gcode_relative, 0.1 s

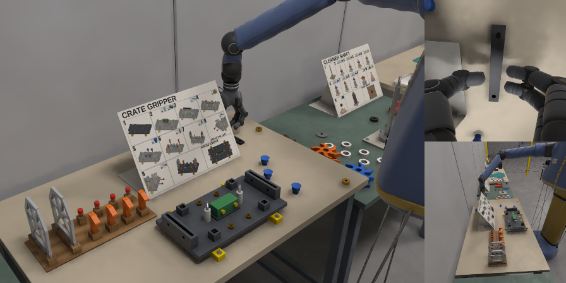R 856 -426 36, 1 1 -100, -26 -97 -2, 32, tips 0 -28 158, 15 27 160, -15 27 160. Base. Camera 36 977 919, 47 -73 -50, -84 -55 1

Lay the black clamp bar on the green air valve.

G91 G1 X-0.3 Y0.1 Z3.6 A0.0 B0.0 C0.0 S31.8
